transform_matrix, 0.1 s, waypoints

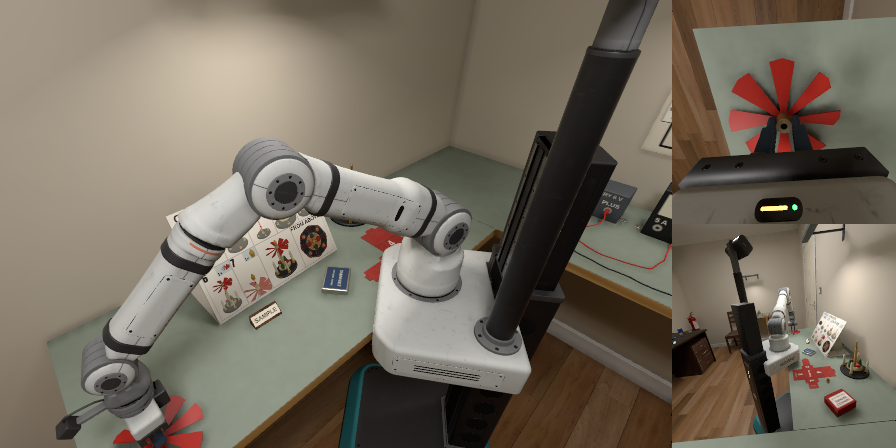R 549 407 28, -1 0 -100, 82 -57 -1, 21. Base. Camera 156 649 725, 15 -80 -58, -98 -18 -1
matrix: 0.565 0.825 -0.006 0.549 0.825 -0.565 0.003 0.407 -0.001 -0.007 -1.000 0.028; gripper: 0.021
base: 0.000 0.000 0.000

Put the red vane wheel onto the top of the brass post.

matrix: 0.565 0.825 0.003 0.548 0.825 -0.565 0.004 0.406 0.005 0.000 -1.000 0.042; gripper: 0.000
base: 0.001 0.000 0.000
